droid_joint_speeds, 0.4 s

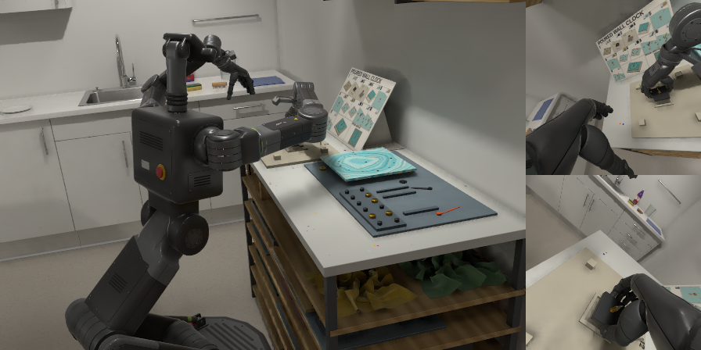R joints 97 6 -79 60 92 -63 -13, 597 99 69, 0 0 -100, 41 91 0, 50, tips 14 15 124, 21 80 125, 4 80 125, -13 80 122, -27 88 110. L joints 114 57 -67 111 81 -99 51, 475 255 241, 0 0 -100, -100 0 0, 96, tips 15 12 123, 21 -106 124, 4 -106 125, -13 -107 122, -28 -104 102. Torso joints 205. Base. Camera -700 -1330 645, 58 73 -36, 76 -64 -7

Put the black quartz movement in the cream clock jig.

[0.00, -0.02, -0.03, 0.00, -0.04, 0.00, 0.04, 0.64, 0.000, 0.000, 0.000, 0.000, 0.000, 0.000, 0.000, 0.000, 0.000, 0.000, 0.000, 0.000, 0.000, 0.000, 0.000, 0.00, 0.00, 0.00, 0.00, 0.00, 0.00, 0.00, 0.00, 0.000, 0.000, 0.000, 0.000, 0.000, 0.000, 0.000, 0.000, 0.000, 0.000, 0.000, 0.000, 0.000, 0.000, 0.000, 0.000, 0.000, 0.000, 0.000]
